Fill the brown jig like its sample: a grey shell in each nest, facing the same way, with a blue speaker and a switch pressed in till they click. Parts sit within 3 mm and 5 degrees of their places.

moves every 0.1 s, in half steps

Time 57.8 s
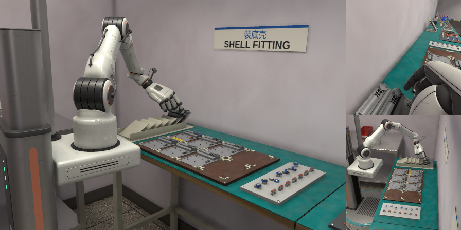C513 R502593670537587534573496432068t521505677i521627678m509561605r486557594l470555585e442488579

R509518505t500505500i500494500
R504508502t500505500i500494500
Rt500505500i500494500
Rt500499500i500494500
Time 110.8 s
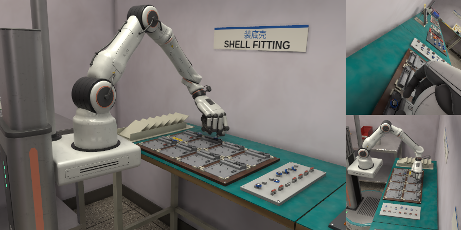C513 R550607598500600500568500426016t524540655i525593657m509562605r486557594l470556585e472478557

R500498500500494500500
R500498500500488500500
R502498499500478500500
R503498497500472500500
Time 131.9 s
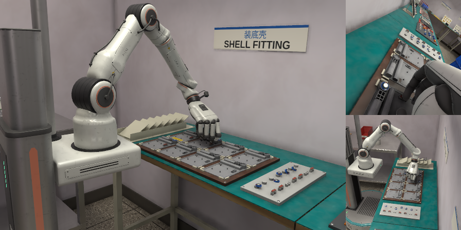C513 R541611590501600499558499419010t524544655i525589657m509561605r486557593l469556585e470477555

R490476490
Ri500498498
R499498498i501496495
Ri501496495
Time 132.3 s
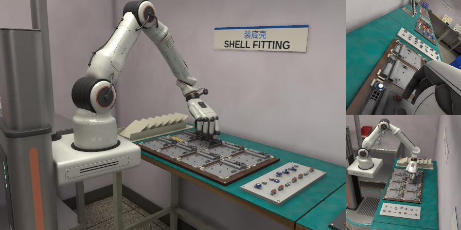C513 R540609589500600500558500419011t524544655i524591659m509561605r486557593l469556585e469475554

R499496496t500499500i500500498
R502480493t500496500i500503499
R507468487500498500500
R521470462500494500500
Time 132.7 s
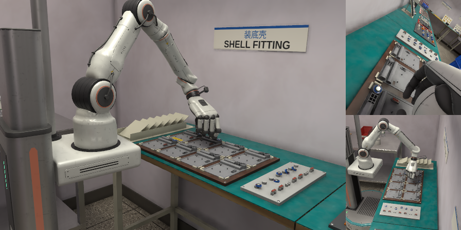C513 R541605588500600500559500419014t524541655i525592656m509561605r486557593l469556585e468473551

R538480436500492500500
R550490416500490500500
R553496410500490500500
R556498408499490498500
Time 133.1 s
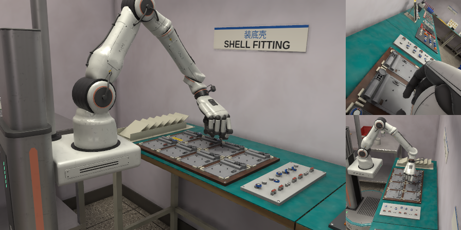C513 R551603572499600500564501423016t524540655i525593656m509561605r486557593l469556585e469469542

R555498409500488497500
R557498405500488497500
R555498406499490498500
R555500406499490498500
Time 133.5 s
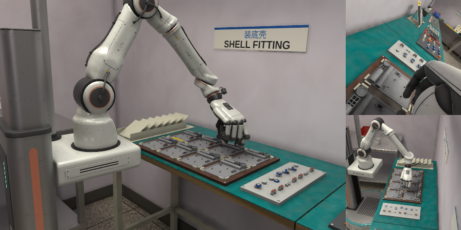C513 R563603552499600500571501429016t524540655i525593656m509561605r486557593l469556585e472467533

R556498408497488497500
R556498408497488497500
R555498409499490498500
R555498409500490497500
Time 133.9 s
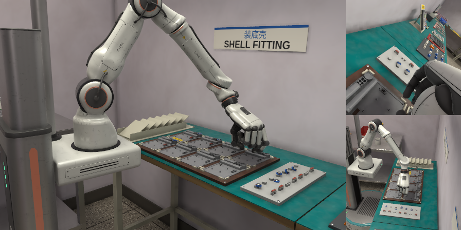C513 R576603532498600500577501436016t524540655i525593656m509561605r486557593l469556585e476468525

R556498408499490496500
R555498406497488497500
R553500410499488498500
R551508417500490497500
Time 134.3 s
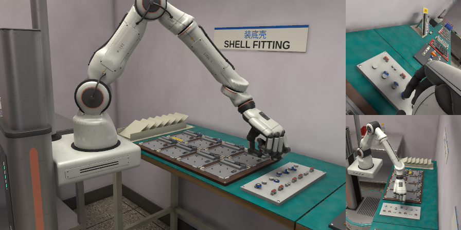C513 R588603513499600500582501443016t524540655i525593656m509561605r486557593l469556585e482470517

R542518432500492497500
R526526456
R510528484
R502518496497500497500
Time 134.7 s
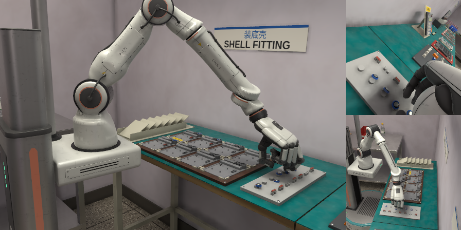C513 R594609503499600501584501446016t524540655i525593656m509561605r486557593l469556585e488474513

R500504500
hold
hold
hold
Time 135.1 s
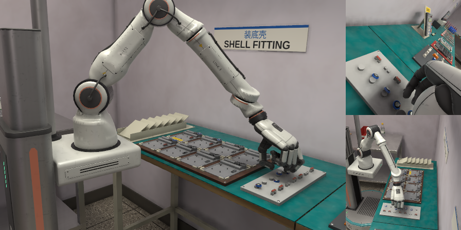C513 R595609503500600500584500446016t524540655i525593656m509561605r486557593l469556585e488474513

hold
R498498501
R497498503
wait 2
R499498498
R500500500t500505500i500497500
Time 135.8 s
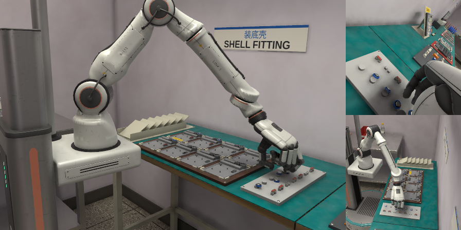C513 R595609503500600500584500446016t524540655i525593656m509561605r486557593l469556585e488474513

R505506503t500508500i500495500
R508512506t500507500
R507514505t500503500i500495500
R504510505i500495500
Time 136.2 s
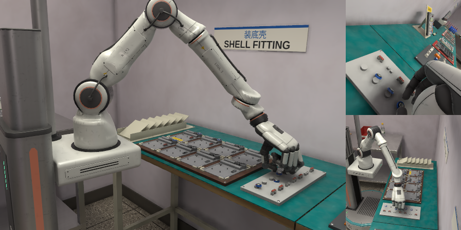C513 R596612504500600500584500446006t524547655i525588657m509561605r486557593l469556585e491476514

Rt500501500i500495500
R498502501i501495500
Rt501502501i501495500
Rt501502501i501495500
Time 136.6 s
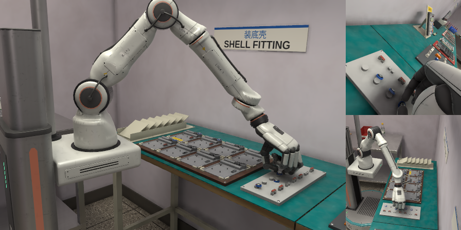C513 R597612505500600500584500446001t524549654i526583657m509561605r486557593l469556585e491477514

Rt500503501i500500499
Rt500499500i500497498
Rt501503499i501494497m500501497r500501497l501500497
Rt501505497i501490495m500499495r500500496l501501496
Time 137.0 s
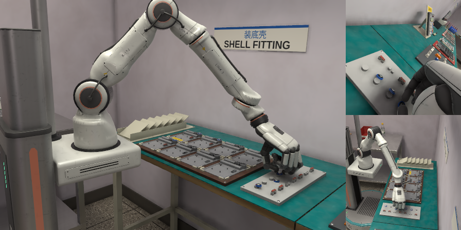C513 R597612505500600500584500446000t524551654i526582657m509561605r486557593l469556585e491477514

R497498500t501507497m500500495r500500496
R497486500t501508497i502490495m500500495r500500496l501501496
R494470502i502491496m500500495r500500496
R480454514500502500500t501507497i502492496m500500496r500501496l501501497
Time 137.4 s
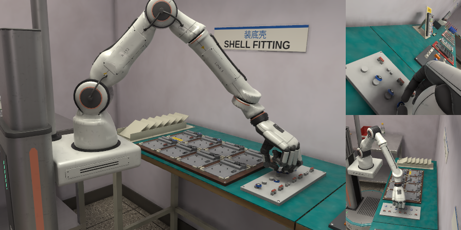C513 R596610505500600500584500446000t524550654i526581657m509562598r486557587l470557579e489475514

R461450532500504500500t501505498i501495498m500500496r500501496l500501497
R441466554500506500500t500501500i500498500m500500496r500501496l500501497
R422486569500508500500t499498503i499502503m500500510r500499509l500498507
R413498576501510502500t499501503i499499503
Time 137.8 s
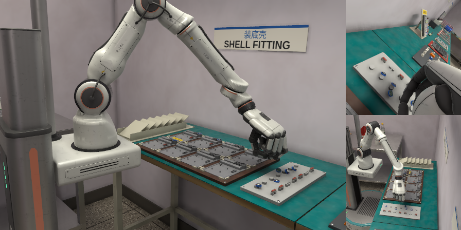C513 R585603515501600500582499443000t525555653i527574655m509561595r486557585l470557577e479468518

R411500578501510502500t500502502
R436502555500506503500t500505500
R471502524t500502499i500497499
Rt500505497i501494496m499501497r500501497l500500498
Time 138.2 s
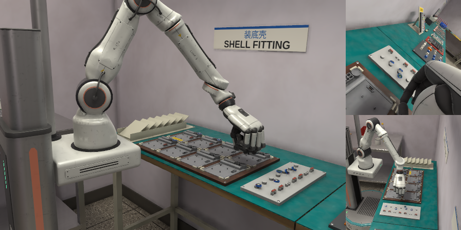C513 R572602526501600499579498439000t524557655i526575658m509561605r486557594l470555584e472465522

Rt501502499i501496498m500499495r500500496l501501496
R499498498500500500500t500502499m500500497l501500497
R497498484499506498500t500498500i500502500m500499499l501500499
R495498465500514500500t500490500i499512500m500500503r500500502l500500502
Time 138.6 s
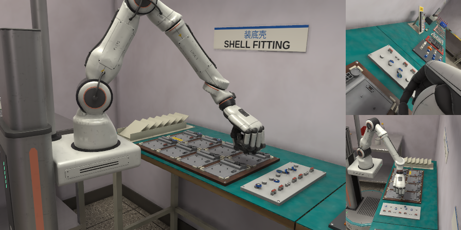C513 R572602525501600499578499437000t524556655i527574657m509561601r486557590l470556581e472465522

R493500438500522500500t500484502i498518500r500500503l500500503
R493498415500530500500t500485501i498517500m500500503
R491500404502536499500t500492500m500501502r499500502l500500502
R492500401500538500500i499503500
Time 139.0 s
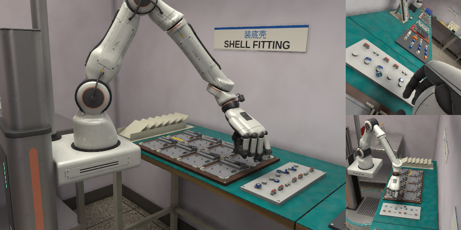C513 R571603509501600500563500422015t524540655i525593657m509561605r486557593l470556584e474465518

R492500401500538500500
R492500401498538501500
R491506410498536501500
R493516418498532501500
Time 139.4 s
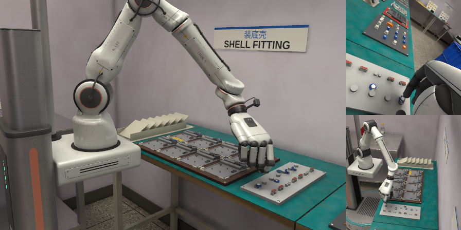C513 R569603490500600501542501409016t524540655i524594657m509562605r486557594l470556585e477467513

R494528445497520500500
R498532476497508500500
R499520496
hold
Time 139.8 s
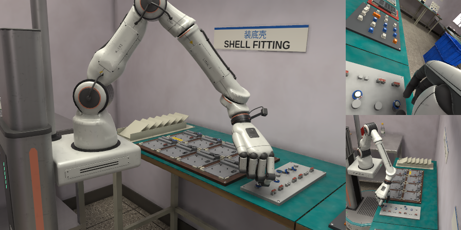C513 R569609480500600501530501405016t524540655i524594657m509562605r486557594l470556585e483470510

R498498501499500498500
hold
hold
R501502502t500504500i500497500
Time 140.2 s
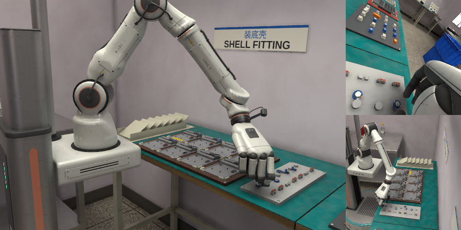C513 R569609480500600500530500405016t524540655i524594657m509562605r486557594l470556585e483470510

R506504501t500507500i501494500
R507508499
R507510499t500503500i501495500
R506510501
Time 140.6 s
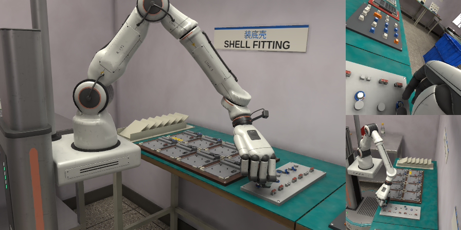C513 R570611481500600500530500405007t524547655i525588657m509562605r486557594l470556585e485471510

R503506500t500497499i500498499
R502504499t500501498i500496498m500500498r500501498l500500498
R500502500t500498500i500499500m499500500r501500500l501500500
R500500500t500503499i500497499m499500499r500500498l501500499
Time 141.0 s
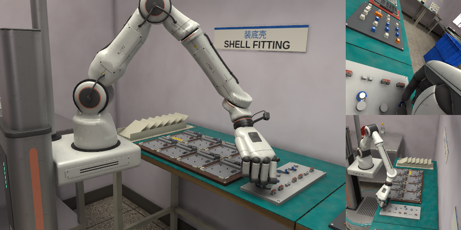C513 R571613480500600500530500405006t524546654i525585656m509562604r486557593l470556584e486472510

Rt500501501i500502501m500500502r500500501l501500501
Rm500500501
hold
Rt500502500i500497500
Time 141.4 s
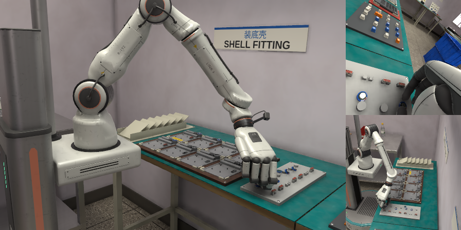C513 R571613480500600500530500405005t525547654i525586657m509561605r486557594l470556585e486472510

Rt500505500i500495500
Ri500495500
Rt500499500i500498500
Rt501502498i501496497m500500499r500500499l500500499
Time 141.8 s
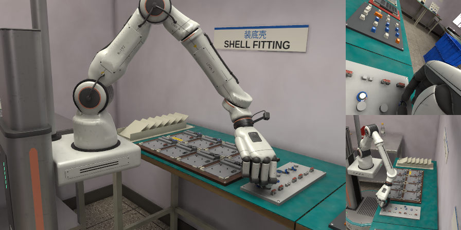C513 R571613480500600500530500405002t524549655i525584658m509561605r486557594l470556585e486472510

Rt501505497i502493496m500500496r500500496l500500496
Rt501509496i502491495m500500495l501500496
Ri501492496m500500495r500500496l501501496
Rt501510496m500500495r500500496l501501496
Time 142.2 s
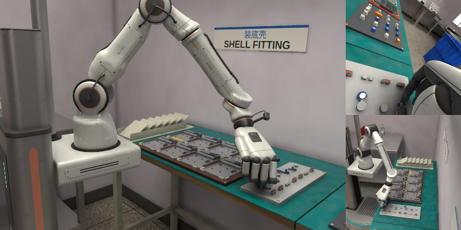C513 R571613480500600500530500405002t525549655i526583656m509561599r486557589l470557580e486472510

Rm500500496r500500496
Rm500500496r500501496l500501497
R498498501m500500496r500501496l500501497
R498486501
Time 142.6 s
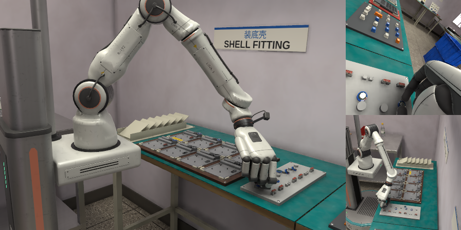C513 R571612481500600500530500405002t525549655i525583656m509562594r486558584l470558576e486472510

R497472503m500500496r500501496l500501497
R490456516500498500500
R481450534500496500500m500501497r499501497l500501497
R467464561498492501500
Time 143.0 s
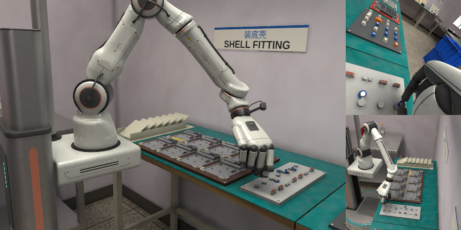C513 R569605484500600500532500405002t525549655i525583656m509562591r486558581l469559573e480468512

R455484584500488500500m500502498r499502499
R448498594501486502500
R448500594501486502500
R451500594501486502500r500502499
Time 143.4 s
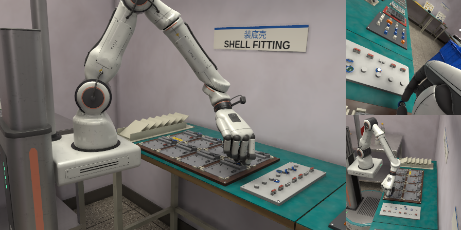C513 R558603505501600499542499409003t525549655i525583656m509564589r485560580l469559572e471464518

R449500596501486502500
R448502594503486503500
R449502593504486502500
R449500596504486502500
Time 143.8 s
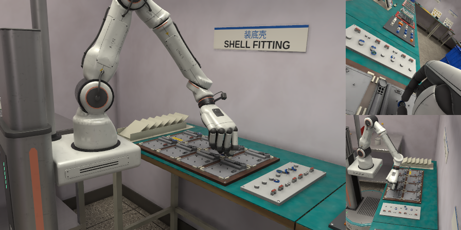C513 R547603526501600499551499414003t525549655i525583656m509564589r486561579l469559572e464461523

R447500597503486503500
R449500596503486503500
R449502596504484502500
R449502596504484502500
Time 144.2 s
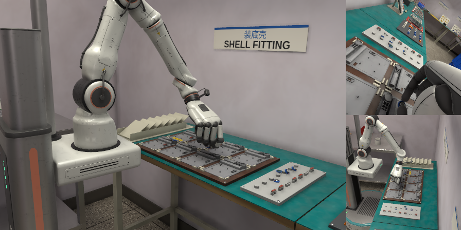C513 R536603546501600499560499420003t525549655i525583656m509564589r486561579l469559572e458461528

R449500596503486503500
R452504590503488503500
R458512581503488503500
R470526555503490503500
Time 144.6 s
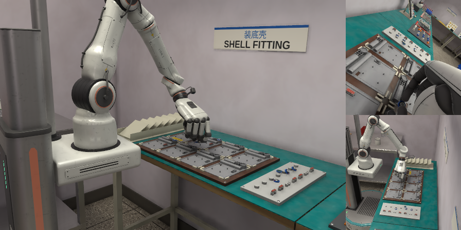C513 R526604565501600499567499425003t525549655i525583656m509564589r486561579l469559572e456462535

R484540528
R495534509
R498520501503500500500
hold
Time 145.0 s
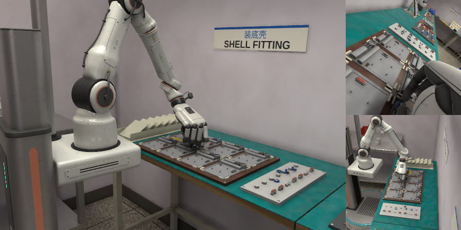C513 R525611567500600500568500426003t525549655i525583656m509564589r486561579l469559572e458464540

R499502498
hold
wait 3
R500500497
hold
